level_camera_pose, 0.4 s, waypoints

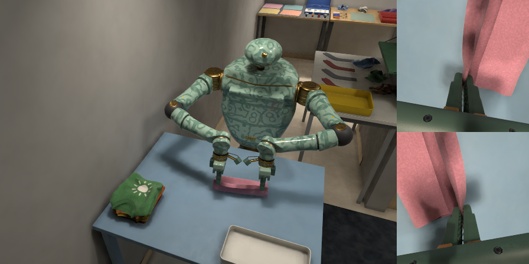R 79 1004 954, -5 98 -22, -21 -22 -95, 4. L 275 1004 914, -5 98 -21, 20 22 95, 4. Base. Camera 1072, -1 60 80, 100 2 0
R520751489495598478479478405004 L569751478495598479520522595004 B500500500

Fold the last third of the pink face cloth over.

R522750497492594466480465409000 L570750486493594467520534592000
